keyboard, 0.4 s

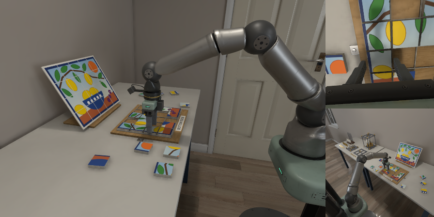R -36 377 721, 0 100 0, 22 0 97, 62. Base. Camera 415, 1 38 92, 100 -2 0

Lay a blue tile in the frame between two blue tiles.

> d11 r31 s53 j1 z4
